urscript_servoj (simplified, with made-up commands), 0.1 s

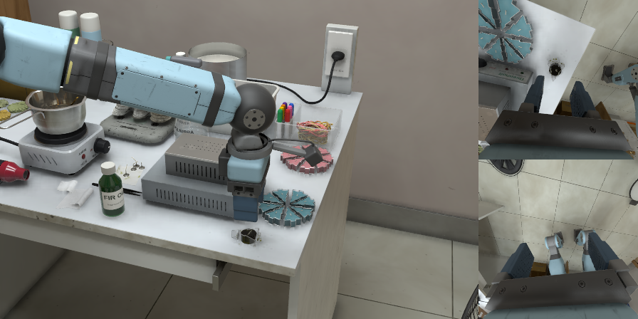R joints 88 10 -86 85 -92 94 -105, 589 40 231, 0 0 -100, 0 -100 0, 94. L joints 102 89 -121 85 92 -71 -20, 452 752 80, 0 0 -100, -27 -96 0, 47. Torso joints 221. Camera 373 -44 628, 7 86 -50, 100 -7 0
right: servoj([1.5440, 0.1786, -1.4928, 1.4915, -1.6028, 1.6421, -1.8304])
right: rq_move(0)
left: servoj([1.7817, 1.5569, -2.1096, 1.4899, 1.6021, -1.2419, -0.3507])
left: rq_move(128)
set_torso([0.221])

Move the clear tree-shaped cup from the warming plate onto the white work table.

right: servoj([1.5394, 0.1784, -1.4965, 1.4914, -1.6071, 1.6373, -1.8307])
left: servoj([1.8087, 1.6072, -2.0670, 1.5583, 1.5660, -1.3102, -0.3239])
left: rq_move(71)
set_torso([0.225])
